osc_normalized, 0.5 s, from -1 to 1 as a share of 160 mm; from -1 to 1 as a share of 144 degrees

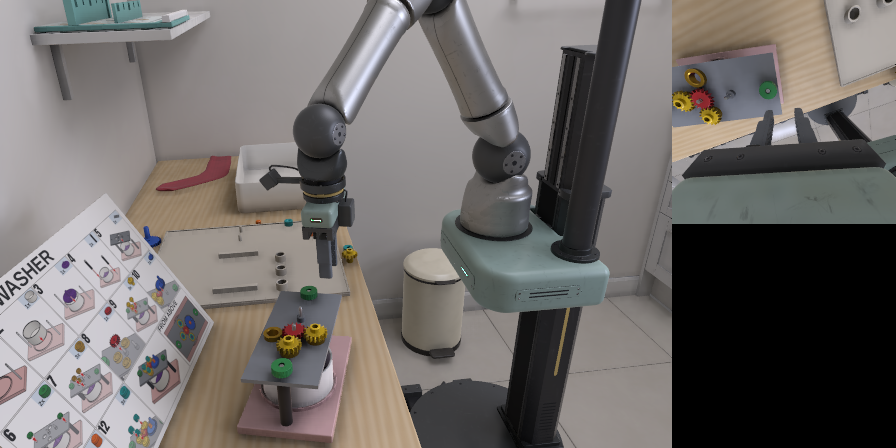R 431 261 955, -3 -1 -100, -30 -95 1, 30. Base. Camera 489 995 1372, -9 -90 -42, -99 11 -3

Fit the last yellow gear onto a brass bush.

[-0.184, -0.717, -0.110, 0.001, -0.005, -0.019, 0.46, 0.000, 0.000, 0.000]
